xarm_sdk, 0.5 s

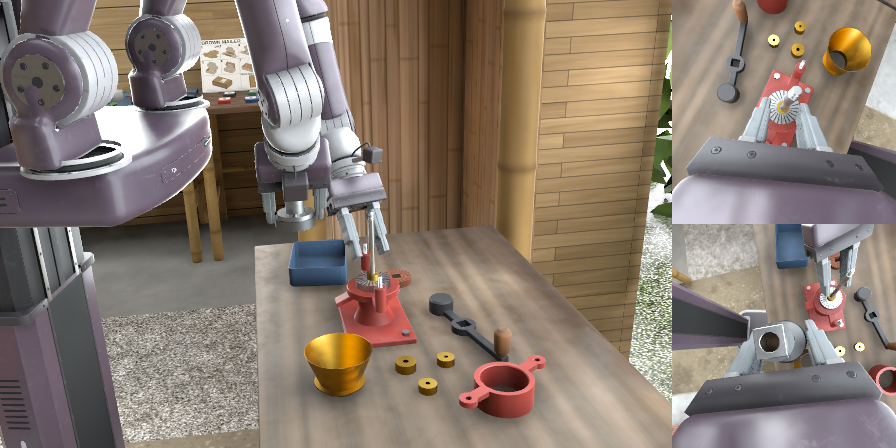R 308 -67 246, -11 57 -82, 98 19 0, 58. L 406 63 130, 27 -51 -82, -89 -45 -1, 37. Base. Camera 453 -956 552, -9 93 -35, 100 8 -5
right.set_servo_cartesian([308.1, -67.3, 246.5, -179.9, -35.2, 101.2])
right.set_gripper_position(521)
left.set_servo_cartesian([406.4, 62.6, 129.9, -179.1, -35.4, -63.8])
left.set_gripper_position(339)
base.move(0.0, 0.0, 0.0)

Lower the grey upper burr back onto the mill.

right.set_servo_cartesian([356.2, -15.4, 246.6, -179.7, -35.1, 100.4])
right.set_gripper_position(422)
left.set_servo_cartesian([422.0, 159.8, 176.1, -179.4, -34.9, -64.8])
left.set_gripper_position(691)
base.move(-0.2, 0.0, 0.0)
